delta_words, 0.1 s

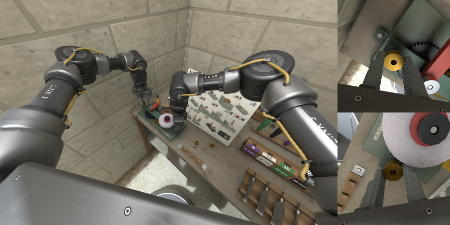R 45 535 356, 0 100 -1, -4 1 100, 28. L -163 535 550, 0 100 0, 94 0 -35, 27. Base. Camera 615, 0 76 65, 100 0 0

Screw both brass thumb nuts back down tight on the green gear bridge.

R right 1 down 6 close 28 L down 6 tipaway 0 close 27 B500500500
